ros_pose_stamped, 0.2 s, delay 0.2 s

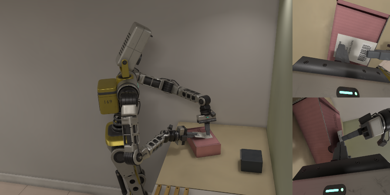R 437 -75 894, 94 27 -20, 20 5 98, 0. L 525 -63 890, 5 -26 -96, -100 -7 -3, 0. Base. Camera 47 -1762 1897, 6 92 -39, 99 -9 -6
right_pose: {position: {x: 0.4372, y: -0.0752, z: 0.8936}, orientation: {x: 0.469, y: 0.618, z: 0.504, w: 0.380}}
right_gripper: {position: 0.0000}
left_pose: {position: {x: 0.5249, y: -0.0635, z: 0.8896}, orientation: {x: 0.725, y: -0.676, z: 0.108, w: 0.077}}
left_gripper: {position: 0.0000}
base: {forward: 0.0000, left: 0.0000, turn_left: 0.000}

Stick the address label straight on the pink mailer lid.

right_pose: {position: {x: 0.4371, y: -0.0754, z: 0.9014}, orientation: {x: 0.467, y: 0.620, z: 0.505, w: 0.378}}
right_gripper: {position: 0.0200}
left_pose: {position: {x: 0.5251, y: -0.0622, z: 0.8826}, orientation: {x: 0.725, y: -0.676, z: 0.106, w: 0.076}}
base: {forward: -0.0003, left: 0.0000, turn_left: 0.000}
